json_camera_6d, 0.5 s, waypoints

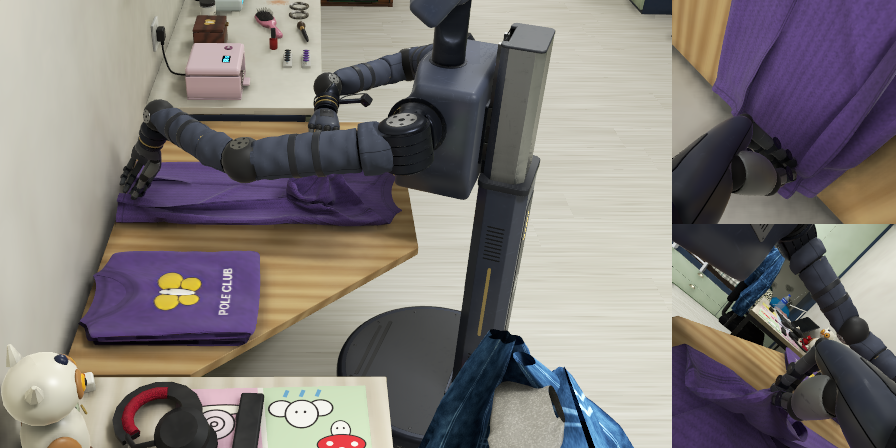R -20 -152 2012, -10 99 4, 5 4 -100, 0, tips 15 40 125, 22 50 126, 6 51 126, -12 47 121, -28 49 110. L -483 -72 1987, -46 89 1, 4 3 -100, 0, tips 15 -41 125, 22 -53 126, 4 -51 126, -12 -47 121, -28 -49 109. Base. Camera 1859, 2 -82 -57
{"right": {"position": [-0.020, -0.152, 2.012], "rotation": [0.994, 0.093, 0.052, 0.048, 0.045, -0.998], "gripper": 0.000, "thumb": [0.015, 0.040, 0.125], "index": [0.022, 0.050, 0.126], "middle": [0.006, 0.051, 0.126], "ring": [-0.012, 0.047, 0.121], "little": [-0.028, 0.049, 0.110]}, "left": {"position": [-0.483, -0.072, 1.987], "rotation": [0.889, 0.455, 0.047, 0.037, 0.030, -0.999], "gripper": 0.000, "thumb": [0.015, -0.041, 0.125], "index": [0.022, -0.053, 0.126], "middle": [0.004, -0.051, 0.126], "ring": [-0.012, -0.047, 0.121], "little": [-0.028, -0.049, 0.109]}, "base": [0.000, 0.000, 0.000]}

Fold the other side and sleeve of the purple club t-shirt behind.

{"right": {"position": [-0.021, -0.137, 2.049], "rotation": [0.993, 0.094, 0.069, 0.072, -0.022, -0.997], "gripper": 0.000, "thumb": [0.020, 0.079, 0.104], "index": [0.018, 0.028, 0.115], "middle": [0.005, 0.040, 0.120], "ring": [-0.012, 0.047, 0.121], "little": [-0.028, 0.049, 0.110]}, "left": {"position": [-0.483, -0.070, 2.001], "rotation": [0.877, 0.480, 0.020, 0.044, -0.038, -0.998], "gripper": 0.000, "thumb": [0.020, -0.080, 0.104], "index": [0.019, -0.029, 0.115], "middle": [0.005, -0.041, 0.120], "ring": [-0.012, -0.047, 0.121], "little": [-0.028, -0.050, 0.109]}, "base": [0.000, 0.000, 0.000]}
